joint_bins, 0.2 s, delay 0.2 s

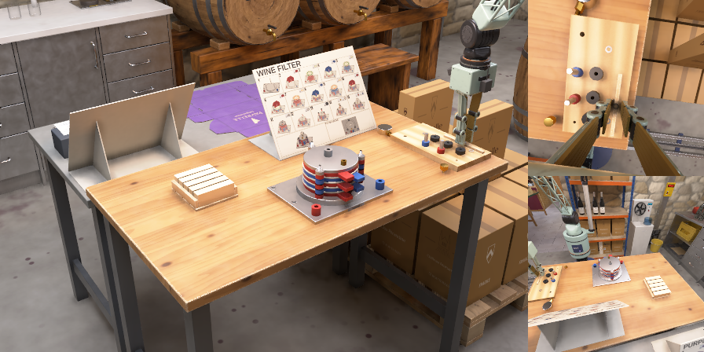R joints 17 32 113 0 36 164, 688 -201 32, 0 0 -100, -2 -100 0, 25. Torso joints 40. Camera -432 1356 899, 72 -49 -48, -57 -82 -2

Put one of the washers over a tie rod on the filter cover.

128 128 128 128 128 128 36 128
